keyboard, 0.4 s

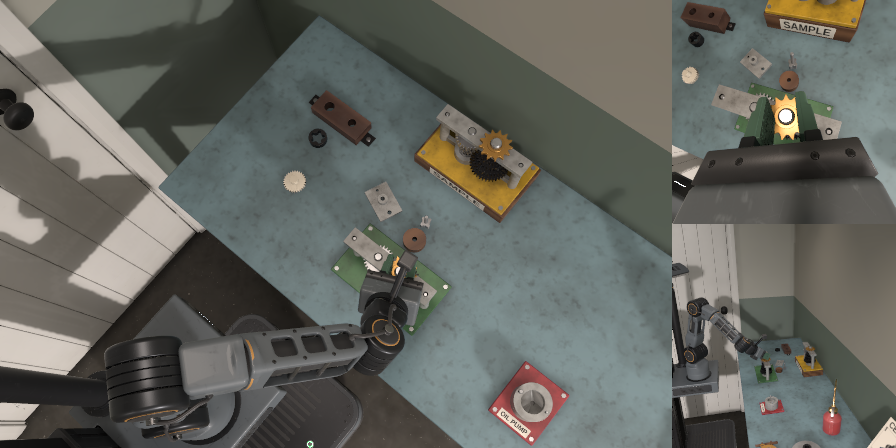R 2 1109 255, 22 61 76, 96 -2 -26, 29. Base. Camera 1251, -9 95 29, 100 10 0

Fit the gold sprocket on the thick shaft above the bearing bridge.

> r1 z11
